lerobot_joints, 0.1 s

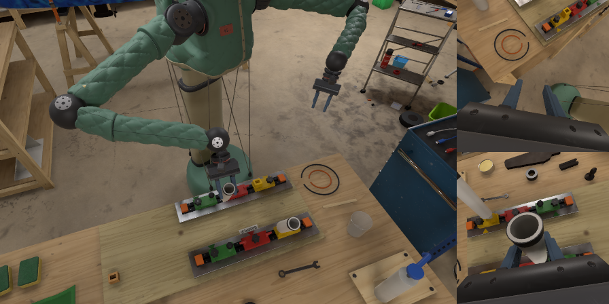R joints 42 80 -60 127 -141 72 79, 645 -487 209, 50 -23 -83, -41 -91 1, 42. L joints 67 58 -82 130 -107 59 0, 603 118 237, 16 -47 -87, -95 -32 0, 42. Torso joints 890. Base. Camera 1075 -865 1124, -48 43 -76, 67 74 -1
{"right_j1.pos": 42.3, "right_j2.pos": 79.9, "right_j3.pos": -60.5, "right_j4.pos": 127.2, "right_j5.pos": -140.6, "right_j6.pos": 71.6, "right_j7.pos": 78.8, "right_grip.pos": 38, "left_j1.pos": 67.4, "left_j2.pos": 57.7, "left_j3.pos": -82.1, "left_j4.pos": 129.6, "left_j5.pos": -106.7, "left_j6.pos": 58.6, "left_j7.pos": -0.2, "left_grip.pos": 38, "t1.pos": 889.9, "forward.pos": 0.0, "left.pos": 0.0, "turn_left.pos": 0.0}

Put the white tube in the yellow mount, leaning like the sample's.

{"right_j1.pos": 44.2, "right_j2.pos": 73.9, "right_j3.pos": -61.3, "right_j4.pos": 128.7, "right_j5.pos": -142.5, "right_j6.pos": 78.5, "right_j7.pos": 81.3, "right_grip.pos": 29, "left_j1.pos": 67.4, "left_j2.pos": 57.7, "left_j3.pos": -82.0, "left_j4.pos": 129.7, "left_j5.pos": -106.6, "left_j6.pos": 58.7, "left_j7.pos": -0.2, "left_grip.pos": 38, "t1.pos": 888.9, "forward.pos": 0.0, "left.pos": 0.0, "turn_left.pos": 0.0}
